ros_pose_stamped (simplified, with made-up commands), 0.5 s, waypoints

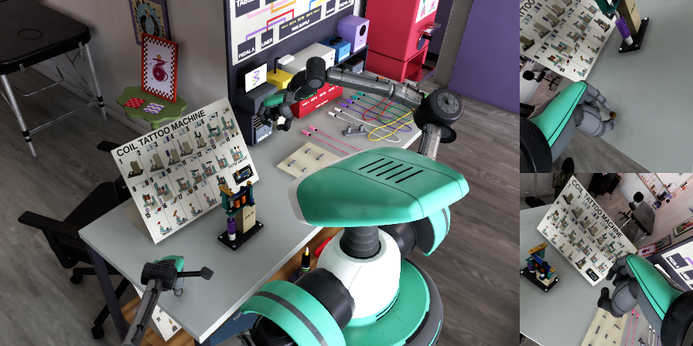R 472 -261 1198, -1 0 -100, 98 18 -1, 7, tips 17 31 106, 18 63 108, 7 44 74, -10 40 66, -22 39 60. L 436 157 928, 3 -3 -100, -72 69 -4, 13, tips 15 -27 124, 15 -66 125, 7 -43 74, -10 -40 66, -22 -39 60. Base. Camera -223 566 1950, 51 -56 -65, -74 -67 0
right_pose: {position: {x: 0.4718, y: -0.2606, z: 1.1985}, orientation: {x: -0.639, y: -0.769, z: 0.002, w: 0.003}}
right_gripper: {position: 0.0073}
right_thumb: {thumb_x: 0.0173, thumb_y: 0.0309, thumb_z: 0.1065}
right_index: {index_x: 0.0179, index_y: 0.0626, index_z: 0.1076}
right_middle: {middle_x: 0.0065, middle_y: 0.0438, middle_z: 0.0741}
right_ring: {ring_x: -0.0102, ring_y: 0.0403, ring_z: 0.0658}
right_little: {little_x: -0.0218, little_y: 0.0386, little_z: 0.0598}
left_pose: {position: {x: 0.4360, y: 0.1568, z: 0.9282}, orientation: {x: -0.391, y: 0.920, z: -0.018, w: 0.007}}
left_gripper: {position: 0.0127}
left_thumb: {thumb_x: 0.0150, thumb_y: -0.0269, thumb_z: 0.1240}
left_index: {index_x: 0.0152, index_y: -0.0660, index_z: 0.1250}
left_middle: {middle_x: 0.0066, middle_y: -0.0433, middle_z: 0.0739}
left_ring: {ring_x: -0.0098, ring_y: -0.0400, ring_z: 0.0661}
left_little: {little_x: -0.0216, little_y: -0.0393, little_z: 0.0597}
base: {forward: 0.0000, left: 0.0000, turn_left: 0.000}

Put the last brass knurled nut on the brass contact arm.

right_pose: {position: {x: 0.4719, y: -0.2605, z: 1.1984}, orientation: {x: -0.639, y: -0.769, z: 0.002, w: 0.003}}
right_thumb: {thumb_x: 0.0173, thumb_y: 0.0307, thumb_z: 0.1065}
right_index: {index_x: 0.0179, index_y: 0.0627, index_z: 0.1076}
right_middle: {middle_x: 0.0065, middle_y: 0.0438, middle_z: 0.0742}
right_ring: {ring_x: -0.0103, ring_y: 0.0410, ring_z: 0.0649}
right_little: {little_x: -0.0215, little_y: 0.0386, little_z: 0.0599}
left_pose: {position: {x: 0.4365, y: 0.1568, z: 0.9157}, orientation: {x: -0.391, y: 0.920, z: -0.019, w: 0.007}}
left_gripper: {position: 0.0098}
left_thumb: {thumb_x: 0.0150, thumb_y: -0.0299, thumb_z: 0.1240}
left_index: {index_x: 0.0152, index_y: -0.0635, index_z: 0.1250}
left_middle: {middle_x: 0.0066, middle_y: -0.0432, middle_z: 0.0739}
left_ring: {ring_x: -0.0099, ring_y: -0.0401, ring_z: 0.0665}
left_little: {little_x: -0.0210, little_y: -0.0393, little_z: 0.0592}
base: {forward: 0.0001, left: 0.0000, turn_left: 0.000}
